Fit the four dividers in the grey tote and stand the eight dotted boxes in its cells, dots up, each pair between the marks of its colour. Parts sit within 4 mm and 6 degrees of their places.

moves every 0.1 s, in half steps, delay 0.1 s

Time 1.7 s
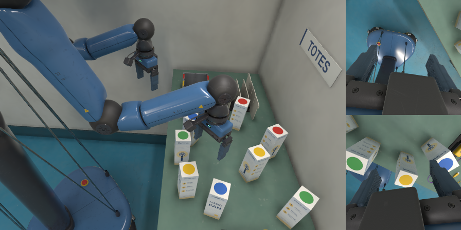C545 R532645365500600500562500421094e456611365 L476645449500600500562500422094e399607449

hold
L486500506
L463502515501500498500
L437504526500500496500
L416506536499500493500
L402508542501500494500
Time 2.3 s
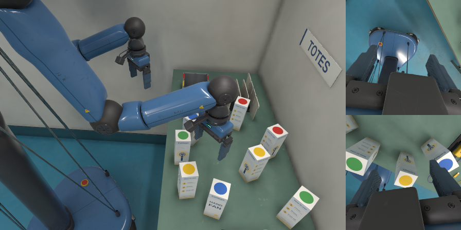C545 R532645365500600500562500421094e456611365 L466646454502600500562498422094e391610450

L397508544503500495500
L397508544502500496500
L399510543
L399512543501500503500
L398514545502500505500
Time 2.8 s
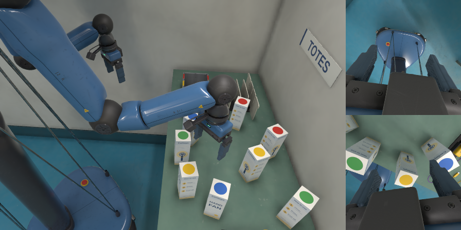C545 R532645365500600500562500421094e456611365 L435648467506600501562497421094e358617449

L398514545501500507500
L397514544500500509500
L399514543498500508500
L405512541
L422510534
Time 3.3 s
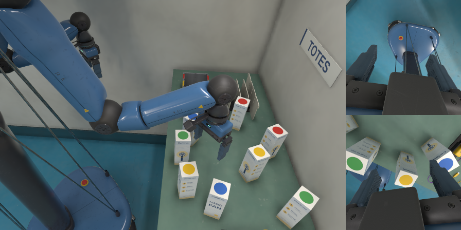C545 R532645365500600500562500421094e456611365 L410652478501600500562499421094e343616442

L445506524501500503500
L469504516
hold
hold
hold
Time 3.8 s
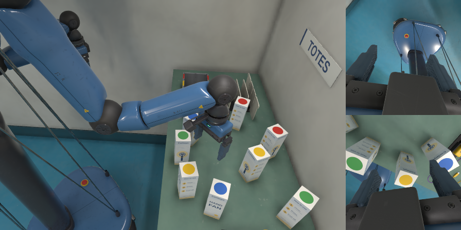C545 R532645365500600500562500421094e456611365 L399653482500600500562500421094e339614434

hold
B501500500
B504500500
L500500500 B509500501
B514500501
B518500502
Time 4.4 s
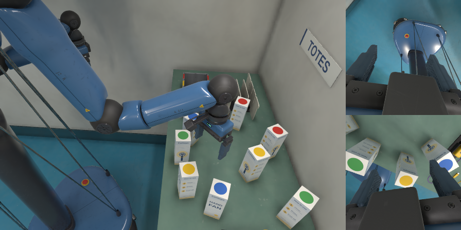C545 R533645366500600500562500422094e457611366 L400653483500600500562500421094e340614436

B522500502
B526499502
B529499502
B532500503
B534500503
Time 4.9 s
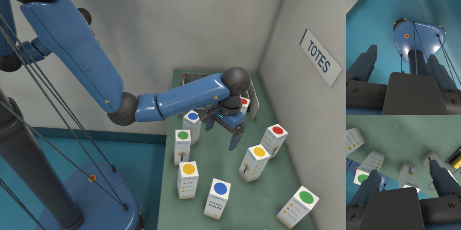C545 R545645377500600500563500422094e471611377 L412653492500600500563500422094e353614445

B536500503
B537500503
B539500504
B539499504
B540499504
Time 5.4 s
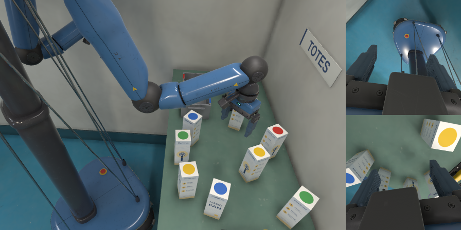C545 R560645391500600500564500423094e484611388 L425653505500600500563500423094e365614455

B539499503
B538500503
B537500503
B535500503
B533499503
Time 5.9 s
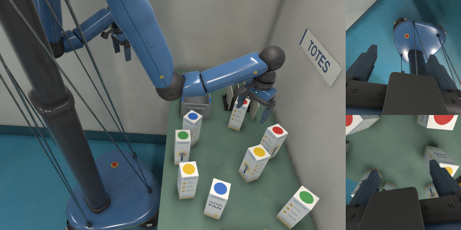C545 R577645406500600500565500424094e501611403 L441653518500600500565500424094e382614468

R498498499 B530499503
B526500502
B523500502
B519500502
B515500502
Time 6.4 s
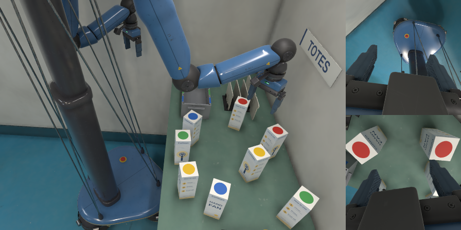C545 R590645418500600500565500424094e514611414 L453653529500600500565500424094e394614478

B511500501
B507500500
hold
hold
hold
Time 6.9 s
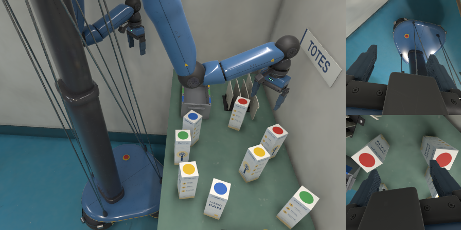C545 R594645422500600500566500424094e518611418 L456653533500600500565500424094e397614482

hold
hold
hold
R506508523500494500460
R509516548501484498460
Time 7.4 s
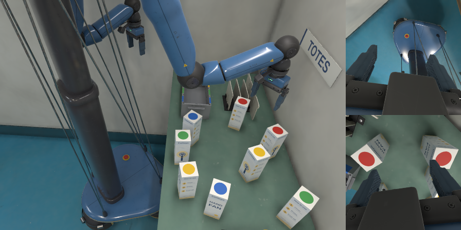C545 R594645422500600500566500424094e518611417 L456653532500600500565500424094e397614482

R514524573500474500460
R519530595500464500500
R522534606500456500500
R522536610500452500460
R524536611501452498460
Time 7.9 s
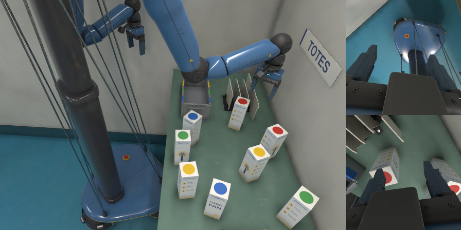C545 R598652443500600500584500446066e522609425 L456653532500600500565500424094e397614482

R523536608503452499468
R521534603502456501500
R519530595501462498500
R515522575501474498500
R510514550501484498500
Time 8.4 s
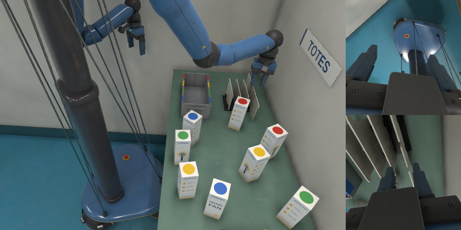C545 R604662472500600499599500485027e532601438 L456653532500600500565500424094e397614482

R506506523503492499500
R502502505
hold
R501498498500500500500
hold
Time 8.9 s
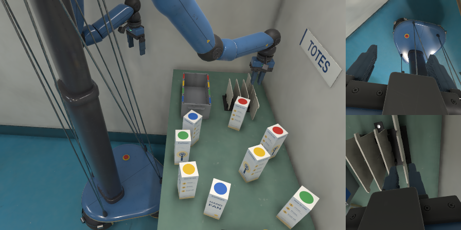C545 R605664479500600500600500493022e535598442 L456653532500600500565500424094e397614482

R500504500
R499528502
R499550502
R499556502
R498550499500500500478
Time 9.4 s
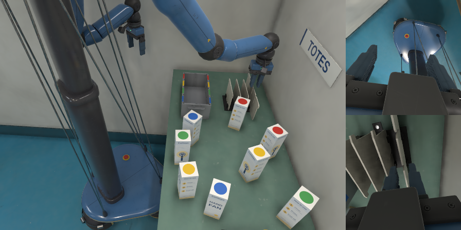C545 R606670479500600500600500493022e536597442 L456653532500600500565500424094e397614482

R500528500
R500508500
hold
hold
hold
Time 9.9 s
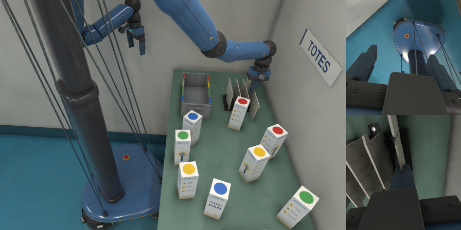C545 R605677479500600500600500493003e538596443 L456653532500600500565500424094e397614482

R500494500
R500470500
R497442501501500498500
R490414502502500496500
R481396502504500493500
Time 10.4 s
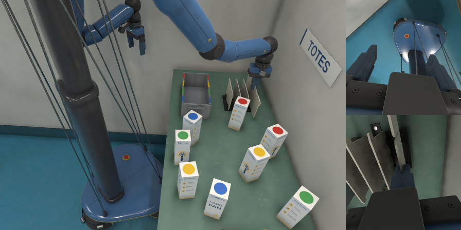C545 R605670479501600500600499493002e535598442 L456653532500600500565500424094e397614482

R471386503505500489500
R461384507506500488500
R444392512509500487500
R427406514512500486500
R409430516514500487500
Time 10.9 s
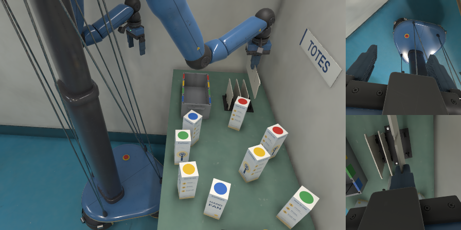C545 R596640481512599507599489493002e523606438 L456653532500600500565500424094e397614482

R397454517513500489500
R401478512512498490500
R412496509510498494500
R424514508505500503500
R428530508498500508500
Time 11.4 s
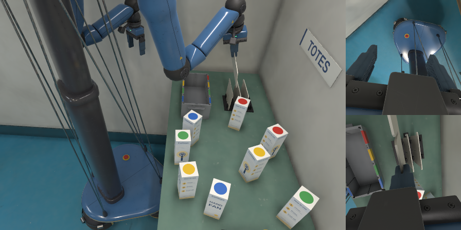C545 R570629485522596518597479491002e504614431 L456653532500600500565500424094e397614482

R422544507493500514500
R411552504489500517500
R407554497489498517500
R410552492487498516500
R429546489489500512500
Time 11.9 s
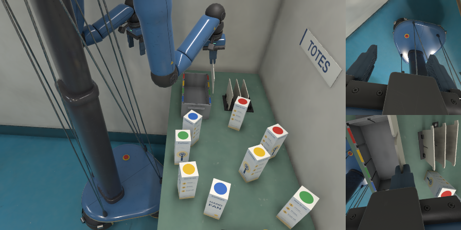C545 R548641486510599511599490493002e493616424 L456653532500600500565500424094e397614482

R451538491491500509500
R471534496491500509500
R483532498491500509500
R493520501493500505500
hold
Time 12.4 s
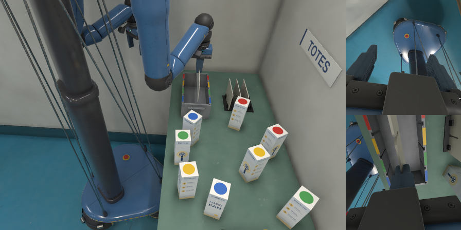C545 R535653484501600501600499493002e490617421 L456653532500600500565500424094e397614482

hold
hold
hold
R500500500
R500504500
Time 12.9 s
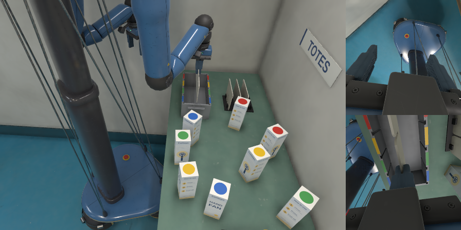C545 R534653484500600500600500493002e490617421 L456653532500600500565500424094e397614482

R500508500
R500510500
R498518499
R498528499
R500542500
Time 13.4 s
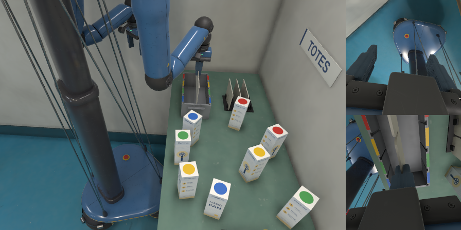C545 R534656484500600500600500493002e489617421 L456653532500600500565500424094e397614482

R500556500
R500566500
R500568500
R500556500
R500538500
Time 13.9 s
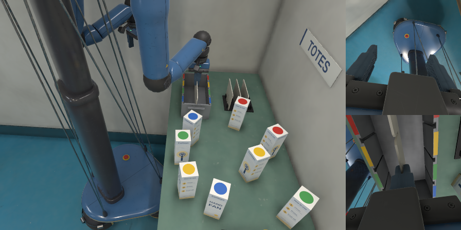C545 R534672484500600500600500493002e488617419 L456653532500600500565500424094e397614482

R500518500
hold
hold
R498500499500500500520
hold
R500500500
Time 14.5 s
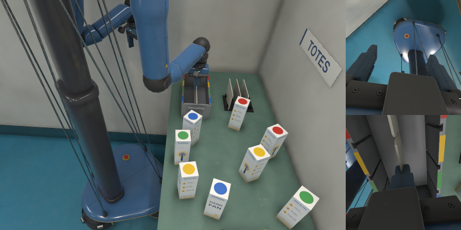C545 R534678484500600500600500493002e488617419 L456653532500600500565500424094e397614482

hold
hold
hold
R500486500
R503464499
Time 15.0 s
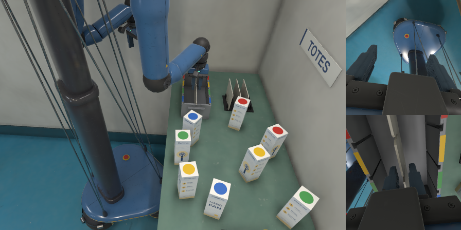C545 R534678484500600500600500493022e488617419 L456653532500600500565500424094e397614482

R520454497502500501500
R547458492504500500500
R576470487507500499500
R601482482509500500500
R616490479513500500500
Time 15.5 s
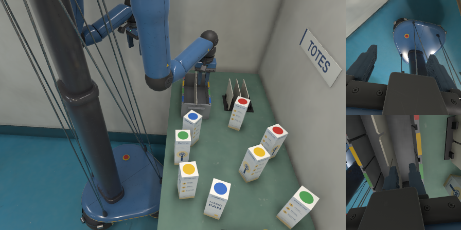C545 R544668482500600503600500493022e491617421 L456653532500600500565500424094e397614482

R621490479516500499500
R618490480515500497500
R614492480513500496500
R596492484511500497500
R569494488507500499500
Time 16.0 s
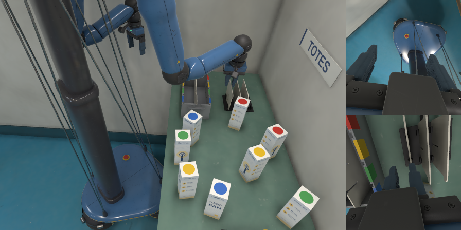C545 R579665476501598518600500493022e510613428 L456653532500600500565500424094e397614482

R540496491504500500500
R515498497
hold
hold
hold
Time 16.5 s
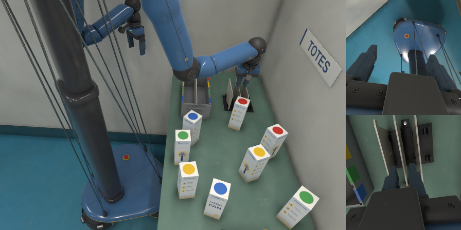C545 R587664475501598521600500493022e514612429 L456653532500600500565500424094e397614482

hold
R500524500
R502548501
R500554500
R500546500501500498478
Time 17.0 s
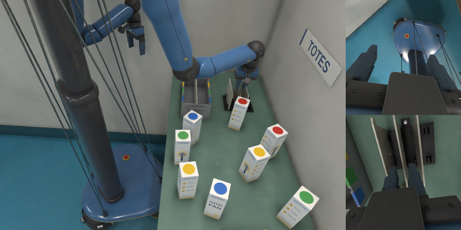C545 R587670475501598521600500493022e514612429 L456653532500600500565500424094e397614482

R498526499
R498506499
hold
R500500500
hold
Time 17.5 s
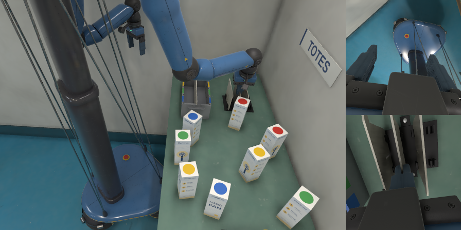C545 R587676475502598521600500493002e513612429 L456653532500600500565500424094e397614482

R500496500
R500472500
R500444500
R500414500
R497398501
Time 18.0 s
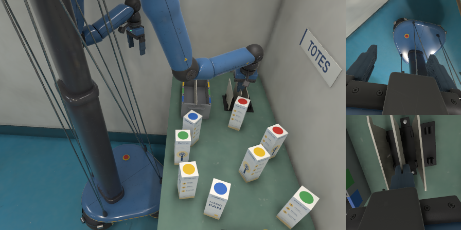C545 R587670475502598521600500493002e513612428 L456653532500600500565500424094e397614482

R492404498
R481422497499504502500
R459448492499520502500
R436470490500538500500
R423488488500550500500
